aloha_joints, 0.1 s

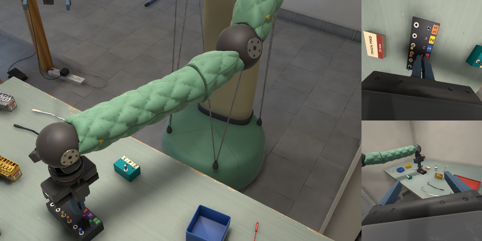R joints -26 25 22 130 -84 44 -65, 543 -371 261, 78 63 -7, 63 -77 11, 110. L joints 51 1 -34 49 26 -92 99, 978 35 59, 1 0 -100, -96 27 -1, 5. Torso joints 830. Camera 1336 474 831, -65 -32 -69, -45 89 1
[0.883, 0.014, -0.595, 0.847, 0.455, -1.612, 1.721, 0.04, -0.445, 0.436, 0.383, 2.263, -1.468, 0.771, -1.128, 1.00, 0.830]

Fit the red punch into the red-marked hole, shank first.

[0.881, 0.010, -0.596, 0.833, 0.452, -1.599, 1.718, 0.00, -0.445, 0.436, 0.382, 2.263, -1.468, 0.771, -1.127, 1.00, 0.830]
